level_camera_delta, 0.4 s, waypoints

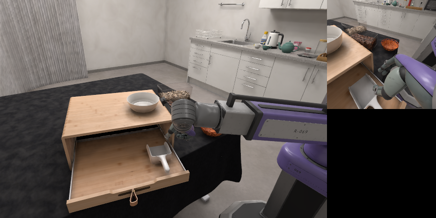R 55 442 605, -43 86 28, 74 15 66, 39, tips 15 20 122, 23 74 123, 6 74 123, -8 31 78, -18 32 70. Camera 594, 2 47 88, 100 -4 0

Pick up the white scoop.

R465548445504528496501t500500500i500499500r500500500l501500500
